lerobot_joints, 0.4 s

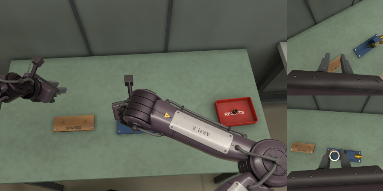R joints 92 42 -87 122 -73 -24 -38, 491 -62 284, 50 23 -83, 42 -91 1, 24. L joints 122 64 -122 126 -54 -10 -55, 501 195 284, 49 -21 -85, -40 -92 0, 29. Torso joints 804. Base. Camera 171 -189 1052, 42 10 -90, 20 -98 -2
{"right_j1.pos": 92.0, "right_j2.pos": 41.9, "right_j3.pos": -86.8, "right_j4.pos": 122.2, "right_j5.pos": -73.3, "right_j6.pos": -23.9, "right_j7.pos": -38.2, "right_grip.pos": 22, "left_j1.pos": 122.0, "left_j2.pos": 64.0, "left_j3.pos": -121.6, "left_j4.pos": 125.9, "left_j5.pos": -54.3, "left_j6.pos": -9.6, "left_j7.pos": -54.7, "left_grip.pos": 26, "t1.pos": 804.4, "forward.pos": 0.0, "left.pos": 0.0, "turn_left.pos": 0.0}

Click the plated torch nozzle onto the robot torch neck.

{"right_j1.pos": 94.1, "right_j2.pos": 36.9, "right_j3.pos": -91.5, "right_j4.pos": 117.7, "right_j5.pos": -69.8, "right_j6.pos": -24.5, "right_j7.pos": -37.8, "right_grip.pos": 0, "left_j1.pos": 123.9, "left_j2.pos": 63.4, "left_j3.pos": -123.8, "left_j4.pos": 126.0, "left_j5.pos": -53.3, "left_j6.pos": -9.3, "left_j7.pos": -54.2, "left_grip.pos": 26, "t1.pos": 804.3, "forward.pos": 0.0, "left.pos": 0.0, "turn_left.pos": 0.0}
